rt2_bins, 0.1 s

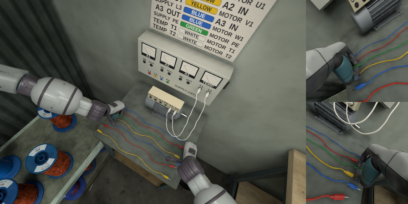R 631 -233 4, 1 0 -100, 100 -1 1, 0, tips 24 44 132, 27 70 135, 9 54 85. L 638 225 5, 0 0 -100, -100 2 0, 0, tips 24 -44 133, 27 -70 134, 9 -54 84. Base. Camera 336 -116 879, 49 20 -85, 49 -87 8

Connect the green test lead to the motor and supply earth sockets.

0 128 129 133 128 128 128 255 128 127 129 127 129 128 128 128 128 128 127 132 128 128 128 255 128 128 128 128 128 128 128 128 126 128 128 128
